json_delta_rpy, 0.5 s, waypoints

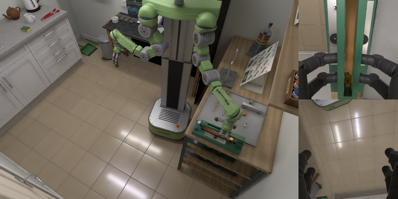R 22 -513 143, 0 0 -100, 95 -31 0, 126, tips 18 -74 147, 18 74 147, -18 74 147, -18 -74 147. L 495 487 110, 0 0 -100, -98 18 0, 25, tips 18 21 130, 18 -20 130, -18 -20 129, -18 21 129. Base. Camera 1269 261 1341, -57 -23 -79, -33 94 -4

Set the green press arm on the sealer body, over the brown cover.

{"right": {"position": {"x": -0.1, "y": -0.1, "z": -0.1}, "rotation": {"roll": 0.1, "pitch": 0.0, "yaw": 0.0}, "ring": {"ring_x": 0.0, "ring_y": 0.1, "ring_z": 0.0}}, "left": {"position": {"x": -0.8, "y": -1.3, "z": -7.1}, "rotation": {"roll": 0.0, "pitch": 0.0, "yaw": -0.1}, "grip": 0.08, "thumb": {"thumb_x": 1.0, "thumb_y": -19.0, "thumb_z": -12.0}, "index": {"index_x": 1.0, "index_y": 30.2, "index_z": -20.3}, "middle": {"middle_x": 1.0, "middle_y": 30.1, "middle_z": -18.0}, "ring": {"ring_x": 1.0, "ring_y": -30.7, "ring_z": -20.7}}, "base": {"forward": 0.0, "left": -0.1, "turn_left": 0.0}}
